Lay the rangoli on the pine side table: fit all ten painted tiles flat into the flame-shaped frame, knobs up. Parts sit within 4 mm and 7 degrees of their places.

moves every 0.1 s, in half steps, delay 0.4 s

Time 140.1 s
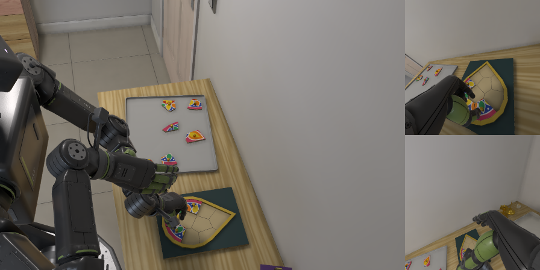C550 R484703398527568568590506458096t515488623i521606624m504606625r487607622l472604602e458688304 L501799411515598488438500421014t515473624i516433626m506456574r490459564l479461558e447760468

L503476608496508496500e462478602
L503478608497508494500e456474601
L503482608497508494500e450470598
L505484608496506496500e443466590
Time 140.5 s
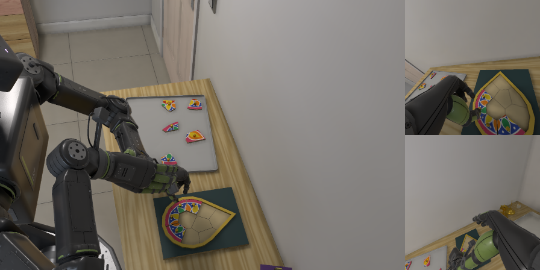C550 R484703398527568568590506458096t515488623i521606624m504606625r487607622l472604602e458688304 L502787431518597485434501425014t515473624i516432626m506456574r490460566l479461559e445757487

L505486608496506496500e438460585
L503490608496508496500e436456579
L503494608496508496500e433454571
L503496606495508494500e432452561
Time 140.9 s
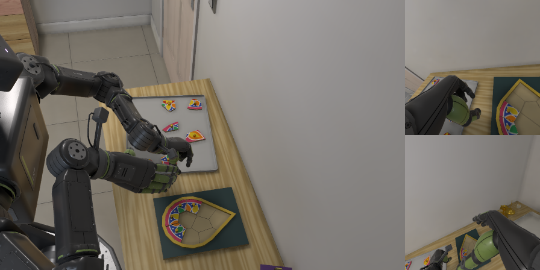C550 R484703398527568568590506458096t515488623i521606624m504606625r487607622l472604602e458688304 L503783454520596481429501429014t515474624i516432626m506456574r490460566l479461559e436751509

L505498608497506494500e437450553
L505502608496506496500
L505504606496508496500
L505508606495508494500
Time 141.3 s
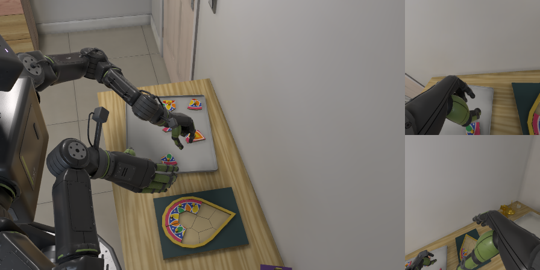C550 R484703399527568568590506458096t515488623i521606624m504606625r487607622l472604602e458688304 L505781477521595477425500433014t515474624i516432626m506456574r490460566l479461559e422742527

L505512606496508496500
L505514604496508496500
L505518604496508496500
L503526606496506496500
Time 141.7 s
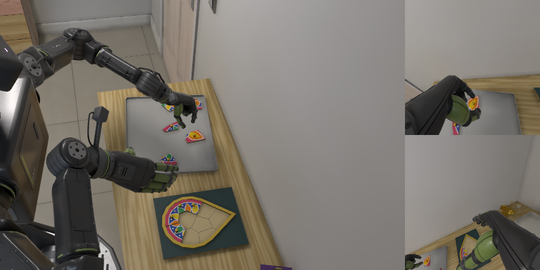C550 R484703399527568568590506458096t515488623i521606624m504606625r487607622l472604602e458688304 L506782501523593472422500438014t515474624i516432626m506456574r490460566l479461559e409731537

L505532604496506496500
L504536600496508496500
L504540592496508496500
L503542582498506496500
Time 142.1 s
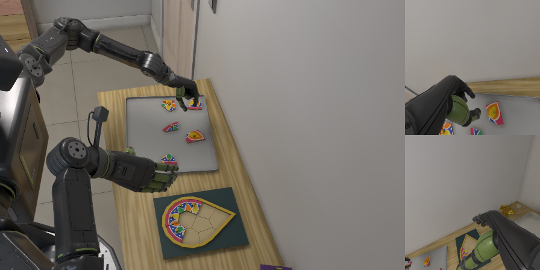C550 R484703399527568568590506458096t515488623i521606624m504606625r487607622l472604602e458688304 L508786524523592467418500442014t515474624i516432626m506456574r490460566l479461559e403725540

L503538564498504498500
L501532546498504498500
L499522526
L497514514
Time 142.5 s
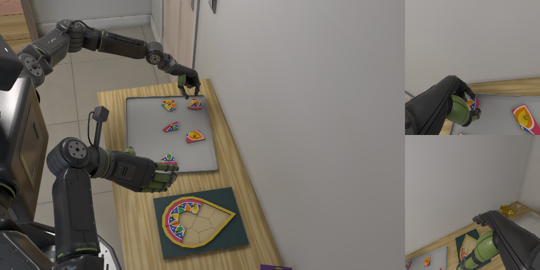C550 R484703399527568568590506458096t515488623i521606624m504606625r487607622l472604602e458688304 L510794546523590462415500447014t515473624i516432626m506456574r490460566l479461559e406728538

hold
hold
hold
hold
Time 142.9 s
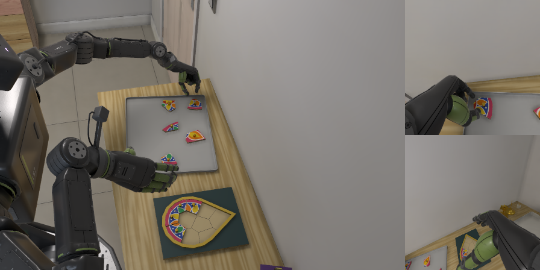C550 R484703399527568568590506458096t515488623i521606624m504606625r487607622l472604602e458688304 L510802557524588460414500449014t515474624i516432626m506456574r490460566l479461559e413736533

L498498498500502500500
hold
L498496498500500500500
hold
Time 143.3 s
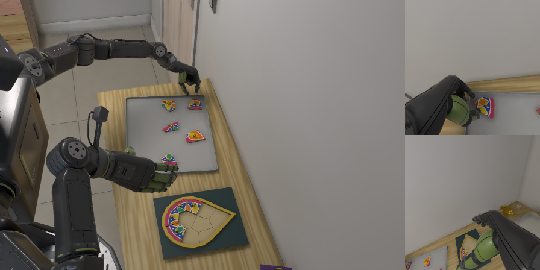C550 R484703399527568568590506458096t515488623i521606624m504606625r487607622l472604602e458688304 L510802558524589460414500449014t515474624i516432626m506456574r490460566l479461559e414737533

hold
hold
hold
hold
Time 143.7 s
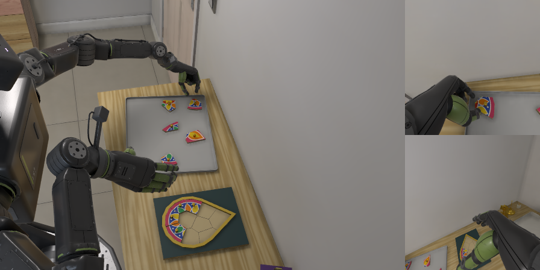C550 R484703399527568568590506458096t515488623i521606624m504606625r487607622l472604602e458688304 L510802558523589460414500450014t515474624i516432626m506456574r490460566l479461559e414737533

L500496496
hold
L498496496
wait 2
L507506487t500496500i500504500
L512514477t500496499i500505499
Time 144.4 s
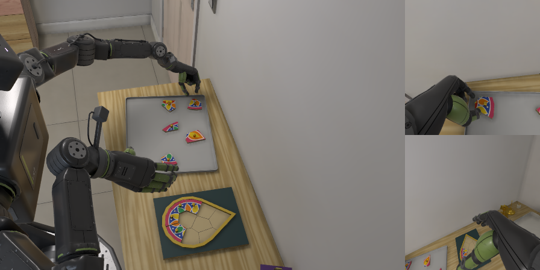C550 R484703399527568568590506458096t515488623i521606624m504606625r487607622l472604602e458688304 L510802558523589460414500450014t515474624i516432626m506456574r490460566l479461559e414737533

L515522472t500497500i500504500
L513526474t500497499i500504499
L510524481t500498500i500503500
L505516489t500497500i500504500
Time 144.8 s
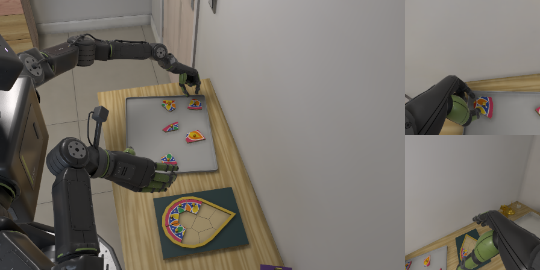C550 R484703399527568568590506458096t515488623i521606624m504606625r487607622l472604602e458688304 L511804556523589460414500450012t515472624i516434626m506456574r490460566l479461559e414737533

L501504494t500498501
Lt500498501i500504501
Lt499497500i500504500
Lt500495500i501506500
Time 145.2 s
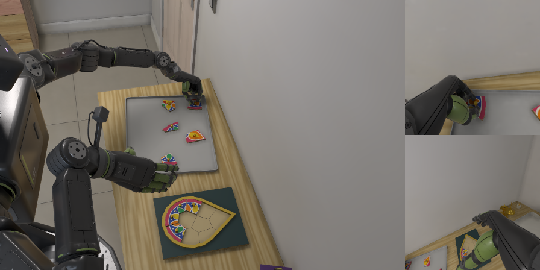C550 R484703399527568568590506458096t515488623i521606624m504606625r487607622l472604602e458688304 L514809552523589460414500450006t515469624i516439625m506456574r490460566l479461559e417741530

Lt500495500i501507500
Lt500498499i500503499
L498496498t501494498i501507497m500500498r500500498l500500499
L498496498t501493497i501508496m500500497r500500497l501500497
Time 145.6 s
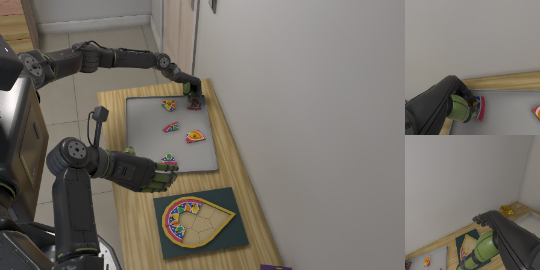C550 R484703399527568568590506458096t515488623i521606624m504606625r487607622l472604602e458688304 L514810551523589460414500450001t515466624i516443626m506456574r490460566l479461559e417741529

L498492498t501491497
L498490498i501508498m500500497r500500497
L498484498t501492498m500500497r500500497l501500498
L498478498m500500497l500500498
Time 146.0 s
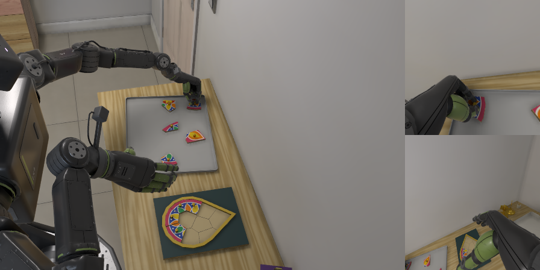C550 R484703399527568568590506458096t515488623i521606624m504606625r487607622l472604602e458688304 L514810551523589460414500450000t515465624i516445626m506456573r490460565l478461559e417741529

L500474498m500500497r500500497l500500498e495480511
L500474498
L498480500m500500497r500499498l500499498
hold
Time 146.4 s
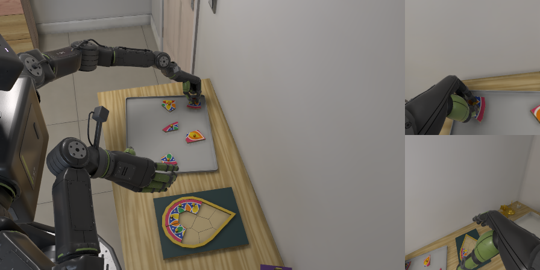C550 R484703399527568568590506458096t515488623i521606624m504606625r487607622l472604602e458688304 L514808551523589460414500450000t515465624i516445626m506456569r490460561l479461556e416740530

hold
Lm500499499r500499499l500499499
L500496496
L499490490
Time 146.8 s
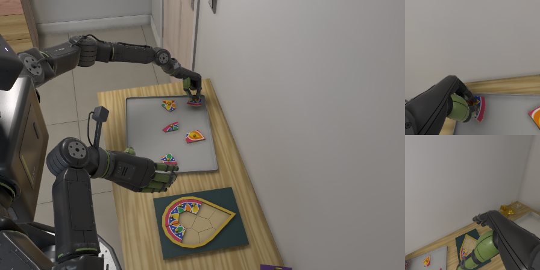C550 R484703399527568568590506458096t515488623i521606624m504606625r487607622l472604602e458688304 L514804551523589460414500450000t515465624i516445626m506456566r490459559l479460553e415737532

L500484482
L498476464
L498470444
L498468422
L498468404500498500500
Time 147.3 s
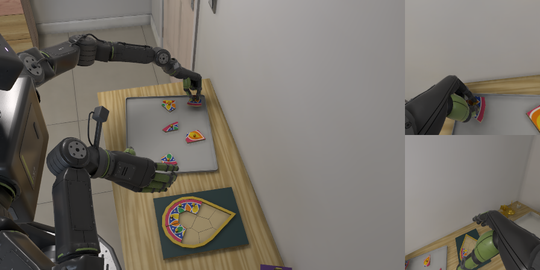C550 R484703399527568568590506458096t515488623i521606624m504606625r487607622l472604602e458688304 L514803550523589460414500450000t515465624i516445626m506455565r490458558l478459552e415736533

L499474392
L499480390
L498490388
L499494390
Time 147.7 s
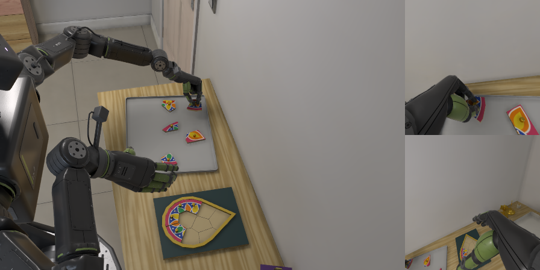C550 R484703399527568568590506458096t515488623i521606624m504606625r487607622l472604602e458688304 L514798537523589460414500450000t515465624i516445626m506455565r490458558l478459552e410731536

L499498390
L499498390500498500500
L499498392e525538473
L499498390e531538471
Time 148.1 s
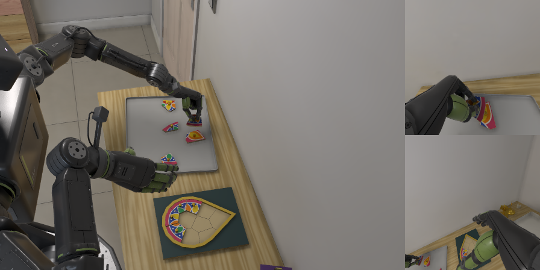C550 R484703399527568568590506458096t515488623i521606624m504606625r487607622l472604602e458688304 L514795516523589460414500449000t515465624i516445626m506455565r490458558l478459552e409731537

L500496389
L499498390498500500500
L499498392
L497500390500498500500
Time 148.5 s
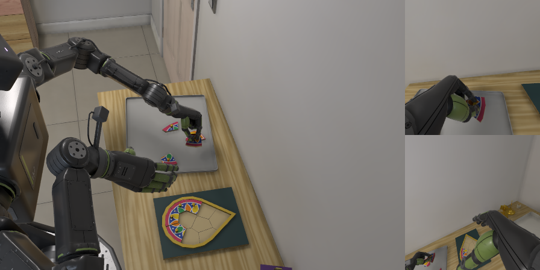C550 R484703399527568568590506458096t515488623i521606624m504606625r487607622l472604602e458688304 L513795489524589461415500448000t515465624i516445626m506455565r490458558l478459552e412739532

L497498390e544540439
L497498390e543536435
L499498392e543534429
L499498392e542532423
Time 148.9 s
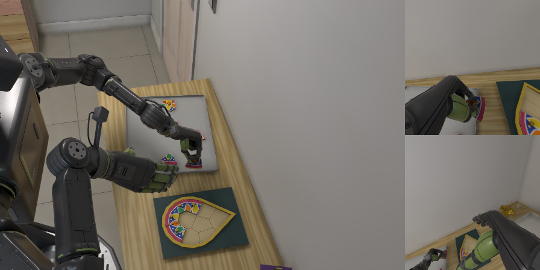C550 R484703399527568568590506458096t515488623i521606624m504606625r487607622l472604602e458688304 L513795466524588460415499448000t515465624i516445626m506455565r490458558l478459552e420749523

L499498392500498500500e540528419
L497500392e537524416
L497504398e531518416
L496510406e524516421
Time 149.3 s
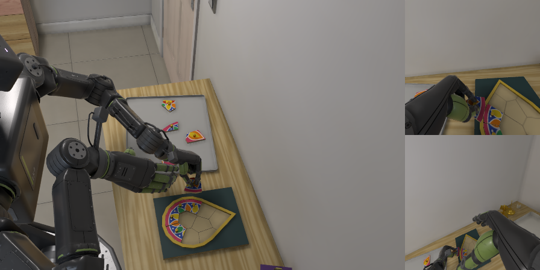C550 R484703399527568568590506458096t515488623i521606624m504606625r487607622l472604602e458688304 L513795442524589460415500447000t515465624i516445626m506455565r490458558l478459552e429757508

L498516422e515512432
L498524438e508510445
L498528458
L497526474
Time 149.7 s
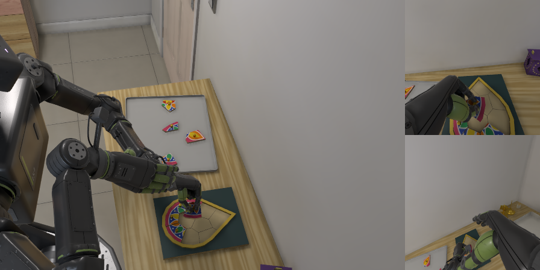C550 R484703398527568568590506458096t515488623i521606624m504606625r487607622l472604602e458688304 L513795419524589461416500446000t515465624i516445626m506455565r490458558l478459552e437763490

L497520488
L498512498
L498506502
hold
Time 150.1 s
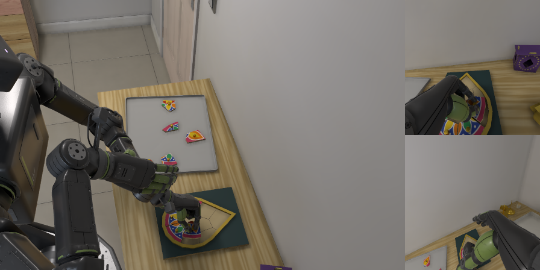C550 R484703398527568568590506458096t515488623i521606624m504606625r487607622l472604602e458688304 L512801406524589461416500446000t515465624i516445626m506455565r490458558l478459552e439765478

hold
hold
hold
hold
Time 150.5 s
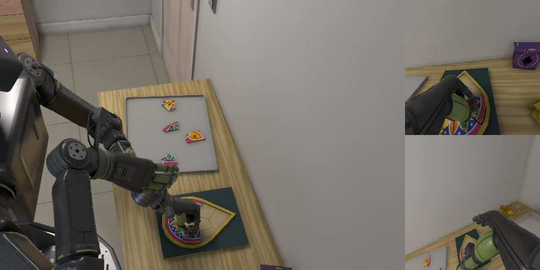C550 R484703398527568568590506458096t515488623i521606624m504606625r487607622l472604602e458688304 L512804405525589461416500446000t515465624i516445626m506455565r490458558l478459552e438766476

L498498504
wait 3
L498498500500498500500
hold
hold
Lt502492498
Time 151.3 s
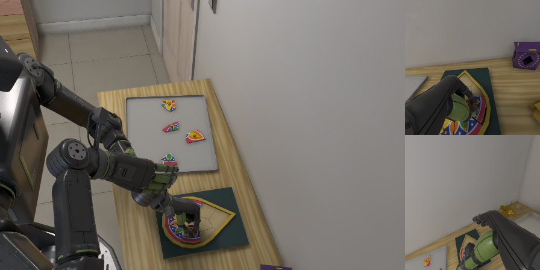C550 R484703398527568568590506458096t515488623i521606624m504606625r487607622l472604602e458688304 L512804406525589461416500446000t515465624i516445626m506455565r490458558l478459552e438766476

hold
hold
L498500502500500496500
L498502502499498494500
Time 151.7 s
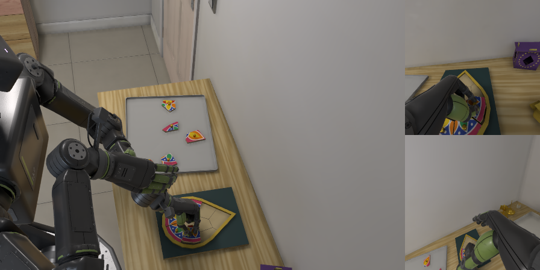C550 R484703398527568568590506458096t515488623i521606624m504606625r487607622l472604602e458688304 L512804405525589461416499446000t515465624i516445626m506455565r490458558l478459552e438766476

L498506502
L498506502
L498506502
L498504502
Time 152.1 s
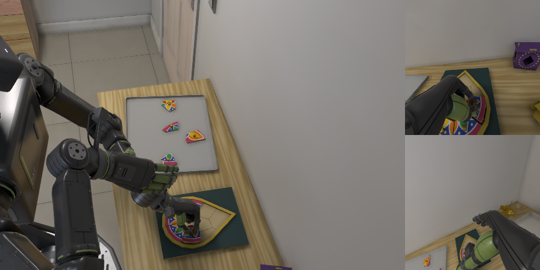C550 R484703398527568568590506458096t515488623i521606624m504606625r487607622l472604602e458688304 L513804405526588461416500446000t515465624i516445626m506455565r490458558l478459552e438766476

L498504500
L496504496
L494502497
L496500496
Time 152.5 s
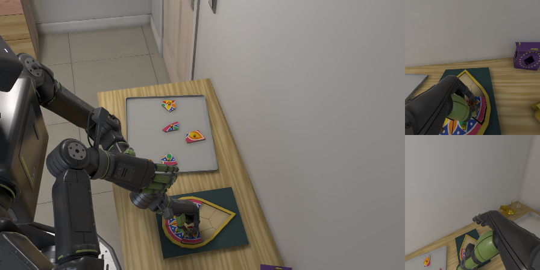C550 R484703398527568568590506458096t515488623i521606624m504606625r487607622l472604602e458688304 L512806406527588461417501445000t515465624i516445626m506455565r490458558l478459552e437767476

L496500498
hold
hold
hold
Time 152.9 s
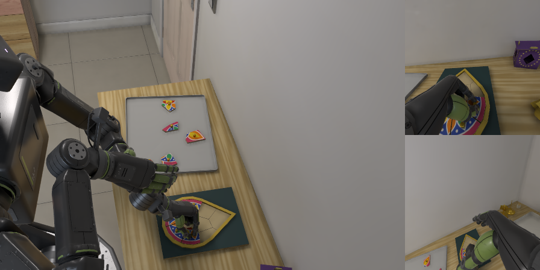C550 R484703398527568568590506458096t515488623i521606624m504606625r487607622l472604602e458688304 L512807405527588461417502445000t516465624i516445626m506455565r490458558l478459552e436768475

Lt501496499i501504499
Lt500501500i500501500
Lt500502500i500498500
Lt500504500i499496500
Lt500504500
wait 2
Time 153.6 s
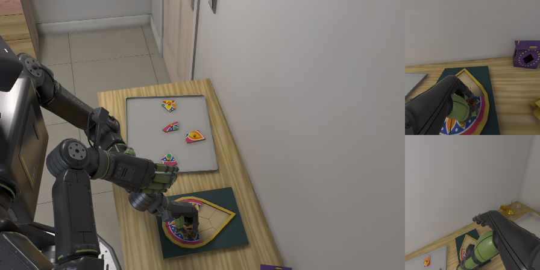C550 R484703398527568568590506458096t515488623i521606624m504606625r487607622l472604602e458688304 L512807405527588461417501445001t516465624i516443626m506455565r490458558l478459552e436768475

hold
L498492502t500507500i500492499m500500502r500500502l500501502
L498484502m500499504l501502503
L498474504500498500500t500503500m500501506r500501506l500501505
L497464508500494500500m500500504e511492507
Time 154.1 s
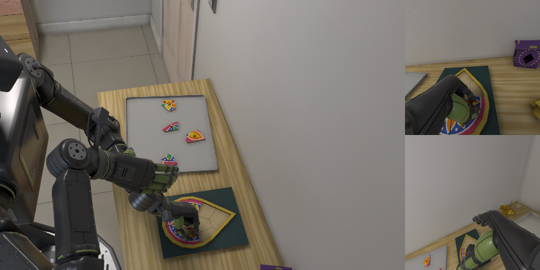C550 R484703398527568568590506458096t515488623i521606624m504606625r487607622l472604602e458688304 L512807405527588461417501445006t516469624i515440626m506455565r490458558l478459552e436768475

L494458521500490500500r500501505l500500503
L488458539500482500500m500500502
L480468560500474500500l500500502
L476482581500470500500r500500501l500500501
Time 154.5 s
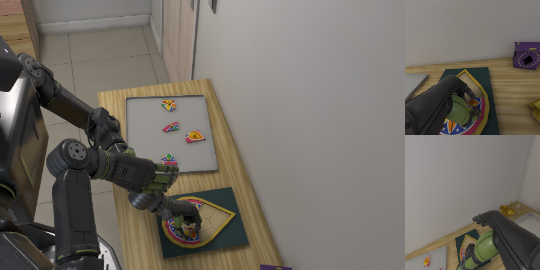C550 R484703398527568568590506458096t515488623i521606624m504606625r487607622l472604602e458688304 L512805405527588461417501444016t515475624i516433625m506455568r490459560l479461555e437767475

L474492595500470500500m500500502e471504549
L472496601500470500500l501500501e470502555
L471498604500470500500e465502554
L471498604500470500500m500501501e463502552
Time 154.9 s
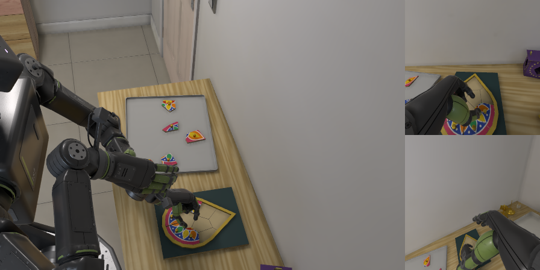C550 R484703398527568568590506458096t515488623i521606624m504606625r487607622l472604602e458688304 L509797413532588465425501434015t516474624i516432625m507455572r490460565l478461558e436767479

L471498604500470500500e463498550
L473500603500468502500e461496548
L473498603500468502500e463492546
L473498603500470500500e463490546
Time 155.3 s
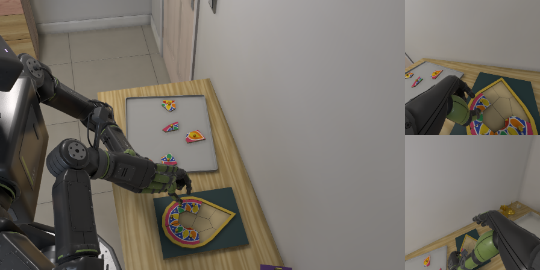C550 R484703398527568568590506458096t515488623i521606624m504606625r487607622l472604602e458688304 L504796435539588473442501419015t516474624i515432625m507456573r490460566l479461560e429768490

L471498606500470500500e461488546
L473498603500470500500e462486544
L473500603500468500500e464482540
L473502603500468502500e464482538
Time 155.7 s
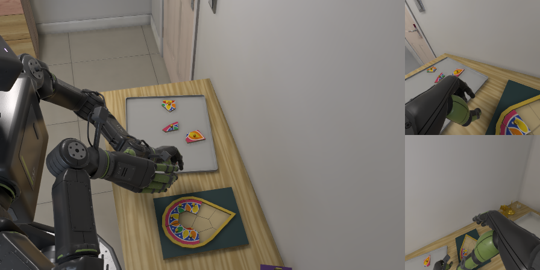C550 R484703398527568568590506458096t515488623i521606624m504606625r487607622l472604602e458688304 L499796458544588482462500407014t516474624i516432625m507457574r490460566l479461560e421767501

L472504601502470502500e464482536
L472510599502470500500e465482534
L474512595500470500500e469482529
L477514585500472500500e476484521
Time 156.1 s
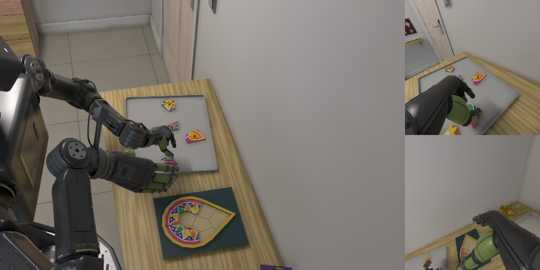C550 R484703399527568568590506458096t515488623i521606624m504606625r487607622l472604602e458688304 L493796481546588493485500401014t516474624i516432625m507457574r490460566l479461560e412764511

L481514570500476500500
L486512554500480500500
L490510535500486500500
L494506519500492500500
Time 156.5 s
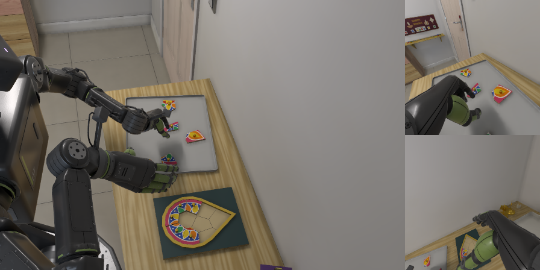C550 R484703399527568568590506458096t515488623i521606624m504606625r487607622l472604602e458688304 L488798504546589503507500400014t516474624i516432625m507457574r490460566l479461560e404760519

L495502509
L496500502502498500500
hold
hold
